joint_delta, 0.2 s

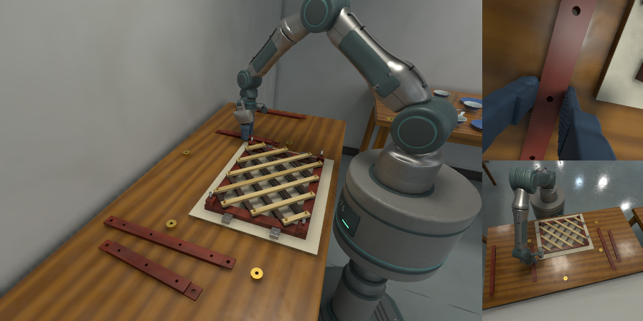R joints 46 49 89 9 45 -28, 470 -416 12, 5 11 -99, 41 90 12, 29. Torso joints 202. Base. Camera 522 604 576, -3 -83 -56, -100 2 2

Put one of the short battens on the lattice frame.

R500492503499505501490
